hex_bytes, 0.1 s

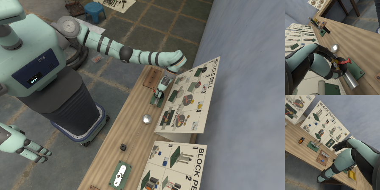R -260 405 59, 0 100 0, 84 0 -54, 81, tips 13 -10 103, 18 89 104, 3 90 105. L 142 658 375, 0 100 1, 45 -1 89, 37, tips 13 -13 104, 18 -62 105, 3 -65 105. Base. Camera 751, 6 88 47, 100 -7 0

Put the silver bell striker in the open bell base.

8008008008008008000008008008008008008008008008008037FE812800800800B80807815805800800800800800800800800800
